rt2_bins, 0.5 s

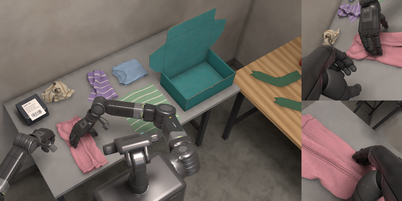R 497 -14 22, 0 -2 -100, 4 100 -2, 96, tips 15 -12 123, 21 106 124, 4 106 126, -13 106 122, -28 104 102. L 484 158 151, 1 0 -100, -68 74 -1, 26, tips 14 -27 125, 21 -68 125, 4 -68 125, -13 -69 122, -28 -71 109. Base. Camera -396 280 1560, 48 -36 -80, -57 -82 3

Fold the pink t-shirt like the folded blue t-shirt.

0 130 126 155 131 127 118 0 128 128 128 128 128 128 128 129 127 128 128 128 128 128 128 141 125 128 129 128 124 184 128 128 128 128 128 128 128 128 128 128 128 128 128 128 128 128 128 128
